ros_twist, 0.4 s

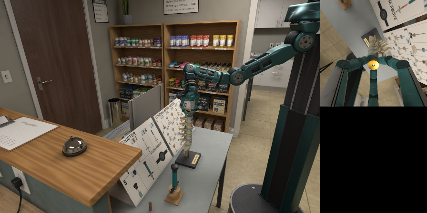R 586 -207 330, 0 -1 -100, -34 -94 1, 28, tips 0 -23 153, 19 11 152, -20 11 152. Base. Camera 1144 652 780, -37 -85 -37, -91 41 -3

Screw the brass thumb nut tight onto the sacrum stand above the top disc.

twist: {linear: {x: 0.001, y: 0.000, z: -0.001}, angular: {x: 0.01, y: 0.00, z: -0.09}}
gripper: {position: 0.007}
thumb: {thumb_x: 0.000, thumb_y: 0.028, thumb_z: -0.011}
index: {index_x: -0.031, index_y: -0.018, index_z: -0.014}
middle: {middle_x: 0.032, middle_y: -0.019, middle_z: -0.014}
cmd_vel: {linear: {x: 0.000, y: 0.000}, angular: {z: 0.000}}
